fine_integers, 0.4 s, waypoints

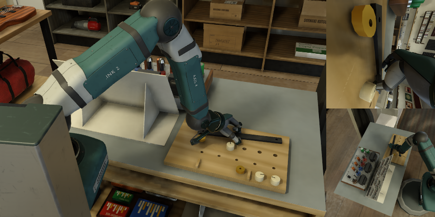R 439 -477 20, -6 -75 -66, 100 -8 -1, 14, tips 17 27 106, 18 67 108, 6 44 74. Base. Camera -436 -345 767, 80 13 -59, 14 -99 -3
43923,-47689,2030,17931,16656,-8143,1363,1743,2675,10633,1751,6689,10782,636,4386,7419,0,0,0

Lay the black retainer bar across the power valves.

43921,-47693,2010,17921,16671,-8122,964,1734,2865,10544,1846,6053,10619,638,4386,7319,0,0,-1
